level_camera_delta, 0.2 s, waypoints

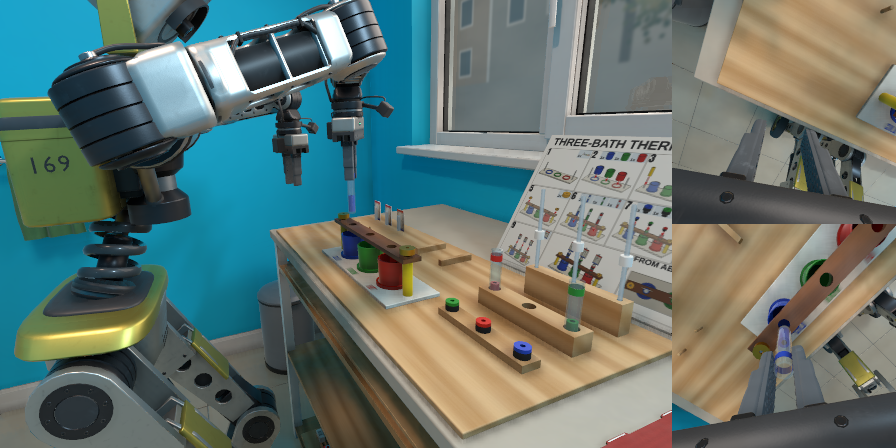R 26 119 846, 0 100 0, -24 0 -97, 17. L -123 153 1024, 0 100 0, 56 0 -83, 36. Base. Camera 325, -1 26 96, 100 5 0

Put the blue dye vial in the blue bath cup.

R500501500500500500494 L500500500 B500500500
